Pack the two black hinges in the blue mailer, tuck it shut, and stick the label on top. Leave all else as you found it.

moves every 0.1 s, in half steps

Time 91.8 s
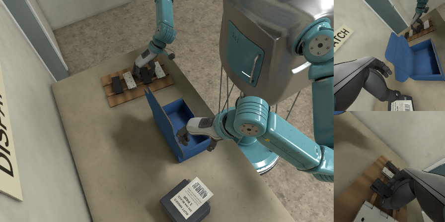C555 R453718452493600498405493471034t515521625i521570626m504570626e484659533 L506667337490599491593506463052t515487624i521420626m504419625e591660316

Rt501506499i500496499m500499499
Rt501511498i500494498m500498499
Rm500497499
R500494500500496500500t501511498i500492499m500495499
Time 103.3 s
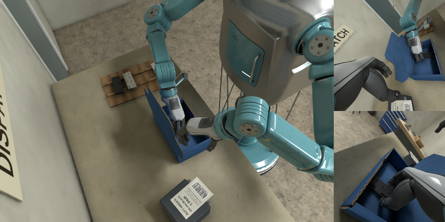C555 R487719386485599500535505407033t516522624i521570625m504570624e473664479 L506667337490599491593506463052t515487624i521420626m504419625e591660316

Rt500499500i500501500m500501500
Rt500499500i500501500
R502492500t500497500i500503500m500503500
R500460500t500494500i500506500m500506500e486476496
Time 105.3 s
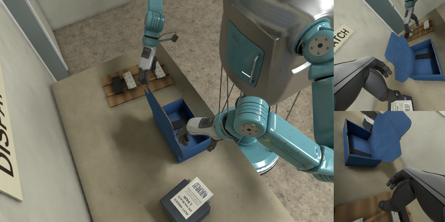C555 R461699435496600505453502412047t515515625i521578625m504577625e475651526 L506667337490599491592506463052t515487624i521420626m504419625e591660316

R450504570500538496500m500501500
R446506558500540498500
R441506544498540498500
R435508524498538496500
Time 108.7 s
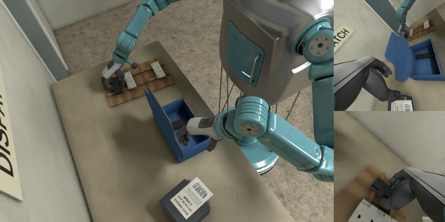C555 R421718440505600502405505470035t515523624i521572625m504573625e473660513 L506667337490599491593506463052t515487624i521420626m504419625e591660316

Ri500493499
hold
Rm500497500
R500496500
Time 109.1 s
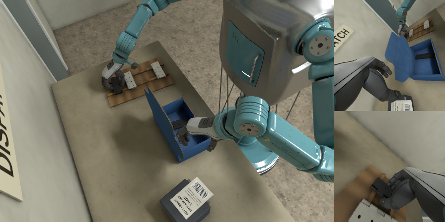C555 R421718440505600502405505470034t515523624i521572625m504572625e473660513 L506667337490599491593506463052t515487624i521420626m504419625e591660316

R500492500
R500486500
R500482500
hold
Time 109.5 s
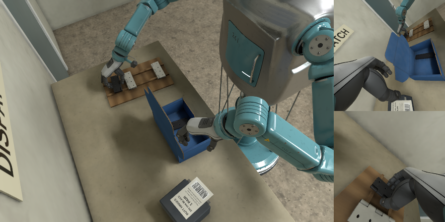C555 R421715440505600502405505470034t515523624i521572625m504572625e473659513 L506667337490599491593506463052t515487624i521420626m504419625e591660316

R500494500
hold
hold
R500484498500492500500
R502468500500484502500
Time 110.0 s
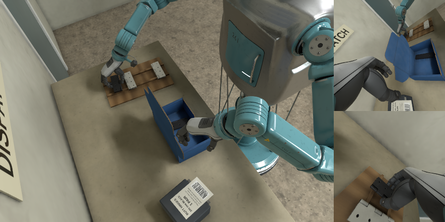C555 R421714440505600502406505468034t515523624i521572625m504572625e473658514 L506667337490599491593506463052t515487624i521420626m504419625e591660316

R516454503500474502500
R536450509502466502500
R566456514502462502500e512468554
R591468519502462504500e520472561
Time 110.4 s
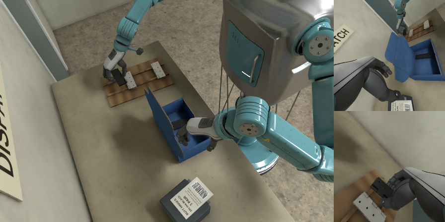C555 R429704441502600504415504447034t515523624i521572625m504572625e474653522 L506667337490599491593506463052t515487624i521420626m504419625e591660316

R601478517502462504500e522478557
R598482505502462502500e517484543
R592486485502462500500
R585488465502462500500
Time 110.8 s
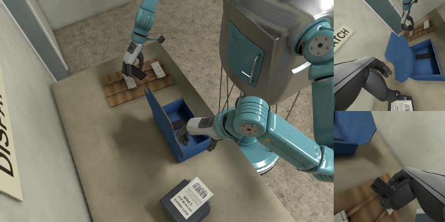C555 R446700443498600505430502428034t515523624i521571625m504572625e477650531 L506667337490599491593506463052t515487624i521420626m504419625e590660316

R576492444502462502500
R570494426500462502500
R565494416500464502500
R565494412502462502500
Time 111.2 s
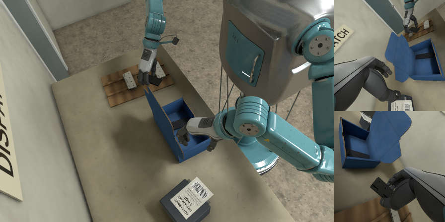C555 R464699428495600505455502411034t515523624i521571625m504572625e474654521 L506667337490599491593506463052t515487624i521420626m504419625e590660316

R563496410502462502500e475514413
R561496410500462502500e479508411
R559498410500462504500e485508410
R555498410500462504500e491508406
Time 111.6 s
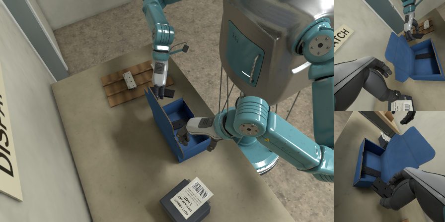C555 R477698409491600504482503402034t515523624i521571625m504572625e469656502 L506667337490599491593506463052t515487624i521420626m504419625e591660316

R551500410500462502500e497504404
R549502410500462502500e501500406
R547500410500464504500t500509498m501496498
R545500411500464504500
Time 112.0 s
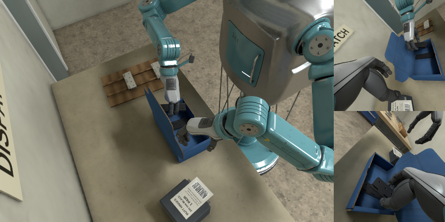C555 R487698390488599503509504401034t515523624i521571625m504572625e469656482 L506667337490599491593506463052t515487624i521420626m504419625e590660316

R543502413500464504500
R540502421500466502500
R530502441500474502500
R519500461500484502500
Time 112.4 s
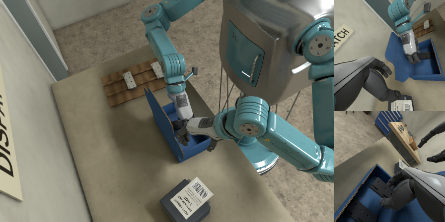C555 R494699375486599501531505405034t515523624i521571625m505572625e473655464 L506667337490599491593506463052t515487624i521420626m504419625e590660316

R507500482
R502498494500498500500
hold
hold
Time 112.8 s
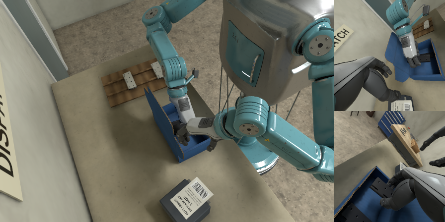C555 R496699371485599500536506407034t515523624i521571625m505572625e474655462 L506667337490599491593506463052t515487624i521420626m504419625e591660316

R500510502 L500500500500504500500
R500524502 L498500500498508500500
R500546500 L496500500498516502500
R500562500 L496502502496524502500
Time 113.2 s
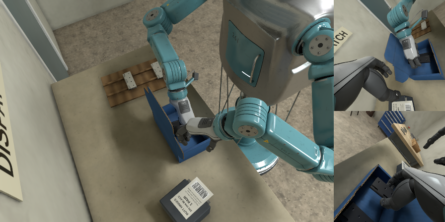C555 R496704371485599500536506407034t515523624i521571625m505572624e475657462 L506667337489599491590506457052t515487624i521420626m504419625e590660316

R500566500 L496502502496530502500
R500560500 L494500502496532502500
R500546500 L494500502496532502500
R500532500t501507499i500495499m500498500e504508502 L494502502494532502500
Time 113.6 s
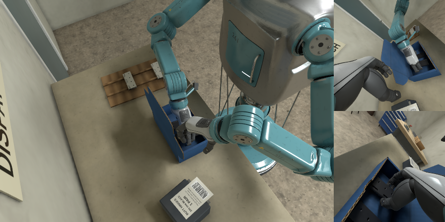C555 R496717371485599500536506407034t515523624i521571625m505572624e478664463 L505668337485598491578506438052t515487624i521420626m504419625e588660316

R500516500t500502500i500498500m500499500 L496502500494532502500
R500508500t500499500i500501500m500501500 L494500500496532502500
Rt500499500i500502500m500501500 L494500502496532502500
R500494500t500498500i500502500m500502500 L494502502496532502500
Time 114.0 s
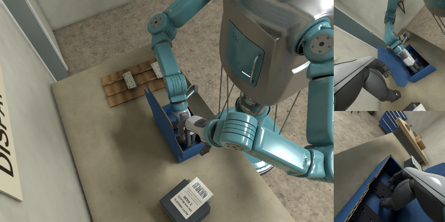C555 R496719371485599500536505407036t515522624i522572625m505573625e478664463 L504668338481598491561505421052t515487624i521420626m504419625e584660317

R500464502t500497500i500503500m500503500 L494502500494532502500
R500432502t500495500i500504500m500504500 L494502500494532502500
R496414504500498500500 L496502502494532502500
R492412508498492500500 L494502502496534502500
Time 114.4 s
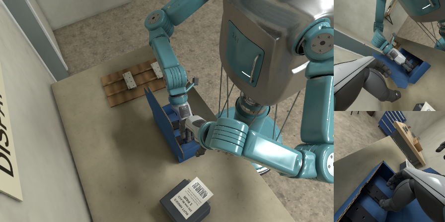C555 R496707372485599500536505407044t515518624i522576625m505577625e475659463 L502668338477597493540502409052t515487624i521420626m504419625e579659317

R487422518498484502500t500495500i500504500m500504500 L494500500496532502500
R479434529498478504500 L494500500496532502500
R471446539496470504500 L494502502494532502500
R465456547496464504500 L494500502494532502500e478484501
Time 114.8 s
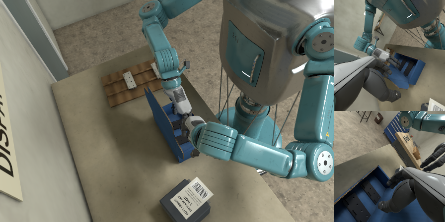C555 R492693377483598495550504414052t515513624i522580625m505580625e470652468 L501668338474596495517500401052t515487624i521420626m504419625e573658318

R464460549494462504500 L494502502494532502500e484476497
R461458547494462506500 L492502500496530502500e486472494
R463460547496462506500 L490504504496526502500e484476497
R463460547496462506500 L486506510496522500500e480486503
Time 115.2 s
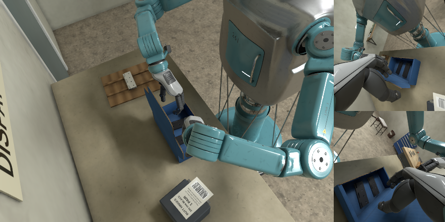C555 R484684387482597486572503430052t515513624i522580625m505581625e467648478 L499669339472596498495497400052t515487624i521420626m504419625e570653318

R461460547494464506500 L481510519498514500500
R457462543494466506500 L475514523498508500500
R449468530498474504500 L473516525
R442474514500482502500 L473514525
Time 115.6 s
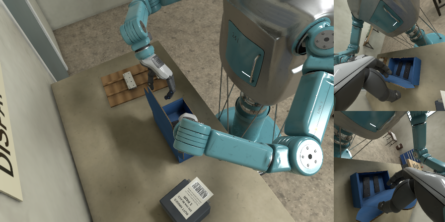C555 R475676395482596478586504449052t515513624i522580625m505581625e465644484 L494671343472596499488495401052t515487624i521420626m504419625e564653320

R448482502 L481512519
R460490495 L488506512
R478496495
L498500502
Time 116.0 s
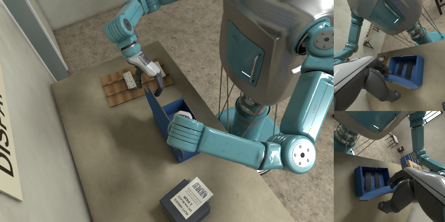C555 R466673395483596477588504453052t515513624i522580625m505581625e465642481 L491673346472596499488495401052t515487624i521420626m504419625e562654321

hold
hold
R500512502 L500512500
R500524500t500502500i499499500m500499500 L500526500
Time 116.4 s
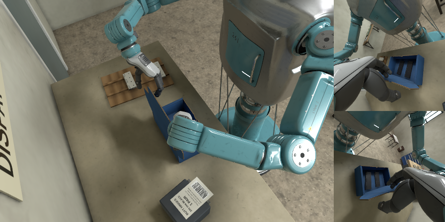C555 R466675395483596478588505452052t515513624i522580625m505581625e465643481 L491675346472596499488495401052t515487624i521420626m504419625e562654321

R500540500498502500500e500512510 L502540500500498502500t500496500i500503500m500502500
R502546500498508502500i500499500e502518514 L502544500500492502500t500499500i500501500
R504534500498518502500e503520522 L502534502500482502500t500496500i500503500
R506518500496528502500e501512526 L504518504500472504500t500501500i500499500
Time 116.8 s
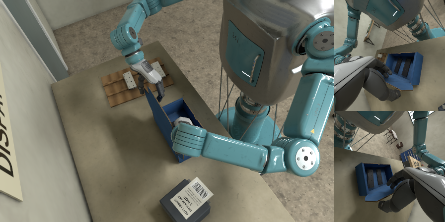C555 R466682395480595478583505445050t515515624i521579625m505580625e466646484 L492682347471596496497495400048t515484625i521422626m504421625e566658321

R508506502496534504500 L506506506498466506500t500501500
R512502500496538504500 L506500508498462506500i500499500
R512500500498538504500 L506500510500462504500
R512500500498538502500t501500500 L506500512500462504500m499499500
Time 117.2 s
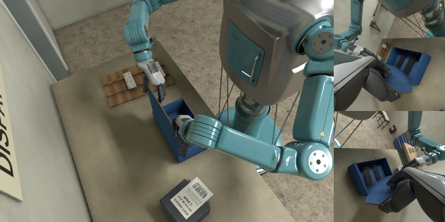C555 R468683395471594483565506424051t513514624i521579625m505580625e466647490 L493683348470594487524494403050t514486624i521421626m505421625e574661320

R514500498498538502500t502500500m499500501 L506500514500460502500m499499500
R516500495498540500500 L505500516500460502500
R518500491500540500500 L503500518500462500500t503499500
R520500489500540500500i500497500m499498500 L503500522500462500500i500503500m499502500
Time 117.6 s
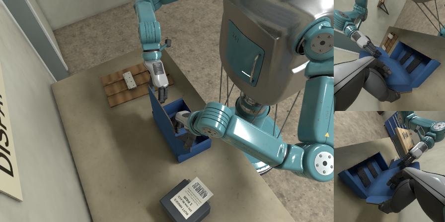C555 R471683395467594491542506409051t513513624i521579625m505578625e466647490 L494683351474594478550494414050t513487624i521421626m504422625e578663319

R520500485500540500500t502507500i500496500 L501500526500460500500t502493500i500504500
R521500481500538498500t503519498i499489499m500495499 L497500528500462500500t502481497i500511498m500505499
R521498479500532498500t504532493i499483497m500492498 L495498528502468498500t503469493i500517496m500507498
R517498479502524498500t504532491i499482496m500492498 L493498524502476498500t504468491i499518495m500508498
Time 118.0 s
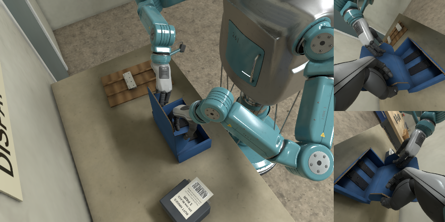C555 R475683391467594499518506402021t515531622i520564623m504570624e466647484 L494683356481594473570494429022t515469622i521436623m504429624e576664321

R514498486500516496500t502516495i500494498m500497499 L495498518502484498500t502484495i500506498m500503499
R508496492498510494500t500490502i500510502m500506501 L498496510506490498500t500509502i500490502m500495501
R498488506492508486500t498474506i501519504m500511502 L504488496518492497500t498526506i501480504m500490502
R489478520485508476500t499474505i501517503 L509480480528494499500t499526505m500491502
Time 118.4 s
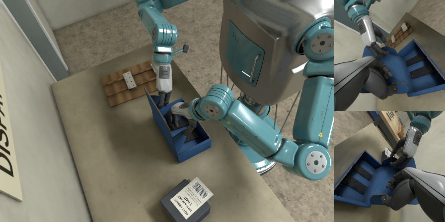C555 R477681390472596499511502401029t516528622i521570625m504574624e466648482 L494682358484596478575497434028t516471622i521430624m504426624e575665321

R483468533481506471500t499480502 L515468468534494499500t499520502i500491501
R481458537481506469500t500489500i500503500 L519456463536494499500t500512500
R479452537479506467500t500499500 L519448461538492499500t500502500
R477448533479506467500t500509500i500497500m500498500e502494562 L515448462538492499500t500491500i500503500m500503500
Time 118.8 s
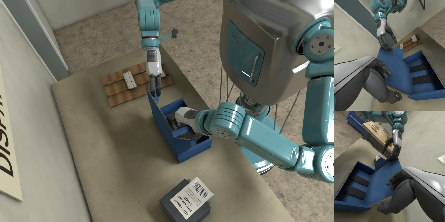C555 R474673397493599486505486401054t515510624i521579626m504579625e466649496 L497673351485599502578514439055t515491624i521421625m504421625e582663318

R475448523479506469500t500508500i500495500m500495500 L503448466538494499500i500505500m500505500
R470446509481508469500t500506500i500495500 L491448470538494499500t500494500m500505500
R466450493481506469500t500505500i500495500m500496500 L475450477538494499500t500495500i500504500m500505500
R465452479479506469500m500497500 L463454483538494497500t500496500i500504500
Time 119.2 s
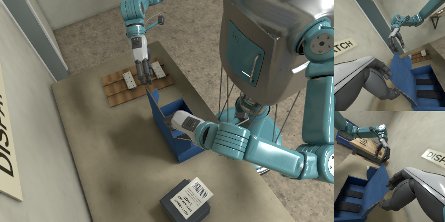C555 R468661398517594469494470405039t515519625i521573626m504573625e467649503 L495661346485593532581530450039t515481625i521427625m504427625e581661318

R467458471479506469500t500501500i500499500m500501500 L458458489538494499500t500499500i500500501m500500501
R471466469479508469500t500505499i500495499m500498500 L458464495538492499500t500494499i500504500m500502500
R487484466479508469500t500502500i500499500 L464484509536492499500t500498500i500501500m500501500
R503502466481506471500t500504499i500497499m500499500 L473502521534494499500t500495499i500504499m500503499
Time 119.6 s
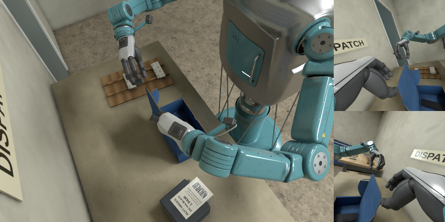C555 R464655391536582455481459411033t515523624i521570625m504572625e467652499 L487655347484582556584541464032t515477624i521429625m504429625e573662320

R509512472485504476500t500499500i500502500m500499500 L483512525528494499500t500501500i500499500m500500499
R509512480490504484500t500499500 L491510518518496499500m500499500
R508506490494502492500 L496506510508498500500m500499500
L498504504
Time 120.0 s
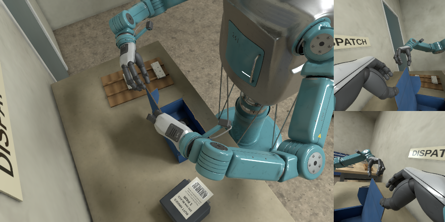C555 R466656387543574449475455414034t515522624i521571625m504571625e469658496 L485656351483575564585544471033t515477624i521429625m504429625e573667323

hold
hold
R504508496 L498508506
R510518488 L496516514
R517532477 L493530526500500502500
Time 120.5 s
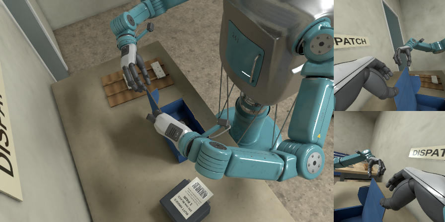C555 R467658386543574449475455414034t515522624i521571625m504571625e470659496 L484658352483575564585544471034t515477624i521429625m504429625e573668324

R523540471498500502500t500502500i500498500m500498500 L491540536t500498500i500502500m500502500
R523538473496496508500t500503500i500499500m500499500 L493538534496504506500t500496500i500503500m500501500
R519528481494492514500t501509498i500495499m500498499 L497530528492508512500t500498500i500502500m500501500
R516516490491490522500t500501500i500499500m499500500 L501516518487510520500t500496499i500503499m500501500
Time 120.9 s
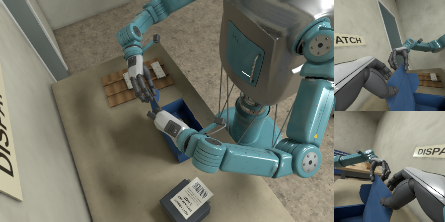C555 R471665381540575448480452415029t516526624i521569625m504570625e471663492 L483665359481575563582548467029t515475624i521431625m504430625e574673327

R512508498489488528500t500506499i500496500m500498500 L504506510483512527500t500501500i501500500
R510502504487488532500t500506499i500496500m500497500e502504508 L508500508481512531500i500499500
R512502506485490534500t500506499e502504514 L510502508481510533500
R514502508483494535500t499504499 L514502508481506533500
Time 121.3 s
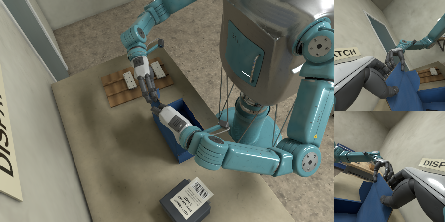C555 R473666381527578444499442419023t517529624i521568625m504567624e472665494 L484666360469578555567558454029t516475624i521431625m504431625e576676329

R516504507483496535500t498502499i500498499m500501500 L516504507481504533500
R516504507483498535500t497500500 L516506507481502535500t499496500i500503500m500501500
R516506507483500535500i500499500 L516506507481500535500t499492498i500505499m500502499
R516508507481500537500t497499500 L516508509481500535500i500506499
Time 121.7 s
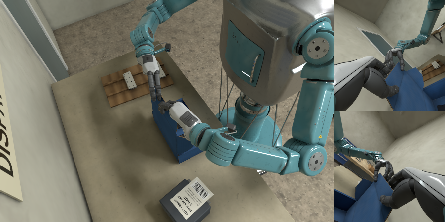C555 R476666382508575434515434427025t519528624i521569625m504568625e475668499 L487667362451575544551566445028t518474624i520430625m504432625e582681331

R516510507481498537500t497499500 L514510510481500535500t498494499m500502500
R516512505483498535500i501499500m500501501 L514510510481502535500t498496499i501505499
R514514506483500535500t496498501 L512512508481502535500m500500501
R512516506481500537500 L512514508481502535500t497498500i501504500
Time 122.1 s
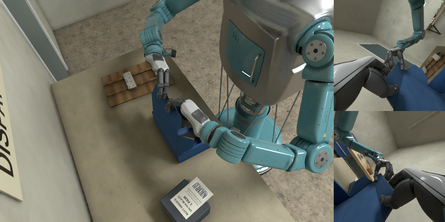C555 R479667384490565425533431436027t519527624i521569625m504569625e478672503 L489668363432565535533569436025t519472624i520430625m504433625e589686336

R512518506481498537500 L512514508481502535500t497499500i501503500m500499500
R512516506483498535500t496499500 L510516508481500535500t497500500
R510518504483500535500 L510516508481500535500t497501500i500502499m500499500
R510518504483500537500 L508518508481502535500
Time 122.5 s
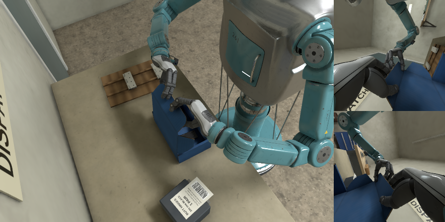C555 R481670385475549417551433445028t518526624i521570626m504569625e480674508 L492670364418550527516566427026t518473624i521430626m504432625e595692343

R510518504483500537500i500499500e473456517 L508518506481502535500t497501500
R508518502483500535500e458432509 L506518504481500535500
R506520504483500535500 L506518504481500535500
R502520504483500535500 L504518502481500535500i501502500
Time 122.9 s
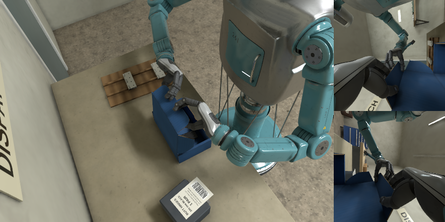C555 R482672385466533412565441453028t517526624i520569626m504569625e475665510 L493672365408533522502559419027t517473624i520430625m504432625e598697352

R502520502483500535500 L502520502481500533500t498500500
R500522500489504524500t499498500i501500500m500501500 L500522498487496524500t499501500i501501500m500498500
R498528500494508512500t499496500i501501500m500503500 L500528496492492512500t499504500i500498500m500496500
R496532500502514498500t499495500i501503500m500504500 L498532496500486498500t499506500i500497500m500495500
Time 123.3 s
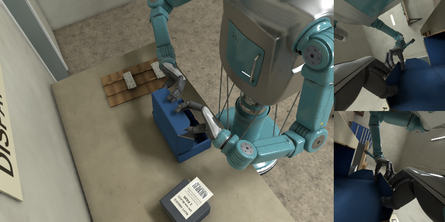C555 R482676386458515410575451456031t516524624i521571626m504570626e476666510 L493676365403515517492549413030t516475624i521429625m504430625e599700359

R492536498508520488500 L496536494508480486500
R494530494507518482500t500498500 L492532494509480484500i501499500
R496522492505514484500 L490524496510482486500
R492516496504512490500i500500499e594584489 L492516498506488490500
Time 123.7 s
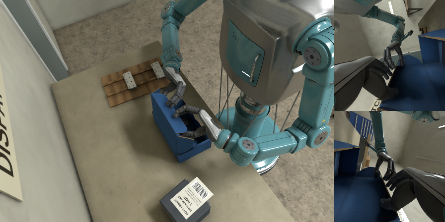C555 R481682385450523417564446446038t515521624i521574626m504573626e491684510 L492682363403524505509554417038t515479624i521425625m504427625e603701363

R492512504504508494500e554544494
Re516512499 Li501503500
R496502500i500498500 L498502498500500500500
R498500498i500497500 Li500503500
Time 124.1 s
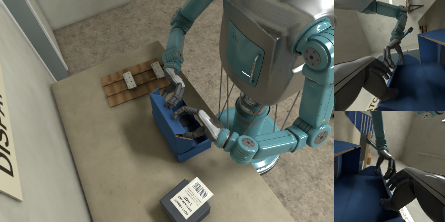C555 R480684386448526419561445443039t515520624i521575625m504573626e498690509 L492684363403526504512555417038t515479624i521425626m504427625e603701364

Ri500497500 Li500504500
Ri500496500
R502498502500498498500 L500498500500500498500i500504499
R508490508504496494500e514508504 L506494502504500494500i500504499e510494486
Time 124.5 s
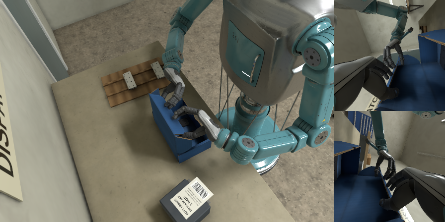C555 R480683386449527419561445443037t515520624i521573625m504573626e497690509 L492683363404527504512555418038t515479624i521427625m504427625e603701364

R513480522510492486500t500495500i500503500m500505500e522512511 L514486502508498488500
R521472545513486478500t500494500i500506500m500507500e513498532 L526480499513496480500
R518466569517482473500i500507500e488470558 L540476495517496471500t500505501i500498500m500495501
R507464586517480471500e467438581 L554476486519496469500t500506500i500495500m500494500
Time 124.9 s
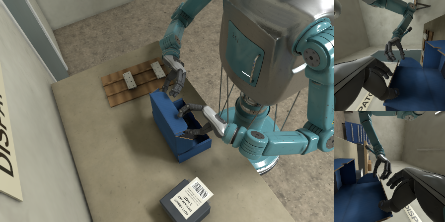C555 R484679395460540418558441443048t515516624i521577625m504579626e499688516 L497680363408539505522560423039t515480624i521427625m504426625e609698358

R487462590519482471500e457420585 L561476474519494469500i500494500m500495500
R463454581519484471500 L559472460519494469500t500503500
R448454558517490469500 L548466450519496469500
R443466526515500470500 L532462439519496469500
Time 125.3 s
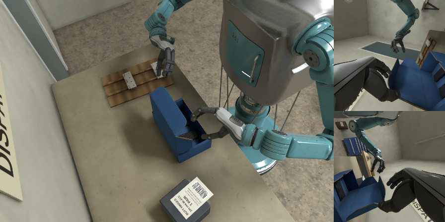C555 R478670412481559422549437440050t515515624i521579625m504580626e491674530 L511674354421560509540563434050t515486624i521421625m504421625e619690348

R446482500515508472500 L514462436519494469500
R449496480517516471500 L490470440519494469500
R453502469519520471500 L466480449519494471500
R459506467517520471500 L443494458521494471500
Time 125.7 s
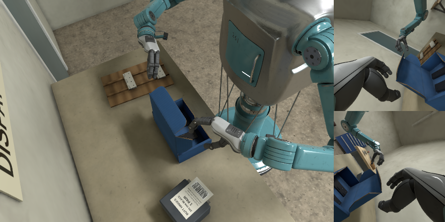C555 R469669409486571430532437429050t515515624i521579625m504580626e484668525 L509669343433573514555561443050t515486624i521421625m504421625e614680333

R467508467517520471500 L433506470521494469500
R477512465517520473500 L432514486519494469500
R485514462517520473500 L440520504517494469500
R493516462517520471500 L449526518517496471500
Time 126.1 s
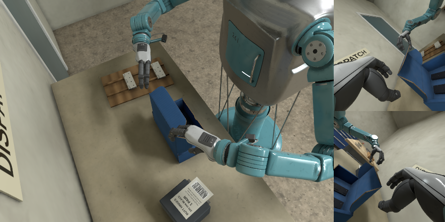C555 R463673401494582443505443418050t515515624i521579625m504580626e479668516 L495673341453585524572553455050t515486624i521421625m504421625e599675325

R499518464517520473500 L459532525515496478500
R503524468513516478500 L475540525510496486500
R507532476509512484500 L491540524506496492500
R513534484504510490500 L501528524506492498500
